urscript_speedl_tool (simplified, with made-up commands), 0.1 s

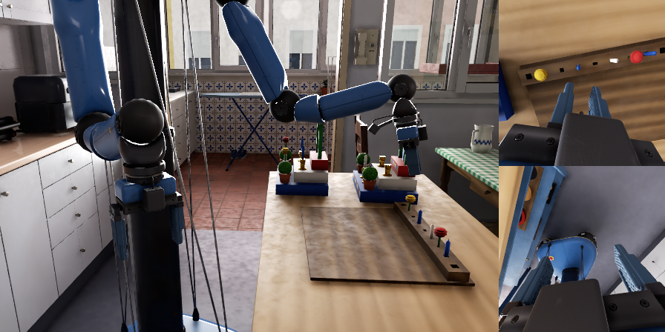R -182 330 654, 0 100 0, -83 0 -56, 94. L 452 304 1038, 23 97 -10, -43 1 -90, 26. Base. Camera 495, 0 27 96, 100 0 0

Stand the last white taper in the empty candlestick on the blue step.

right: speedl(in_tool([0.000, 0.000, 0.000, 0.00, 0.00, 0.00]), a=5)
right: rq_move(0)
left: speedl(in_tool([0.071, 0.145, 0.172, -0.20, 0.00, 0.68]), a=5)
left: rq_move(185)
set_base([0.000, 0.000, 0.00])
